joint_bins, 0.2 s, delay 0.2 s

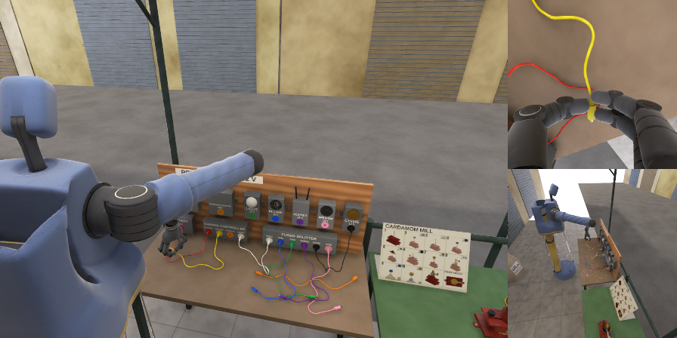R joints 84 30 -120 116 -55 -23 30, 590 -76 77, 10 10 -99, -77 64 -1, 3, tips 0 -16 158, 15 6 160, -15 14 161. Torso joints 916. Base. Camera -585 -667 1197, 88 12 -46, 13 -99 -1

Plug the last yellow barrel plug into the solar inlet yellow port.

134 128 134 125 118 134 171 0 128 128 128 128 128 128 128 128 128 129 128 128 128
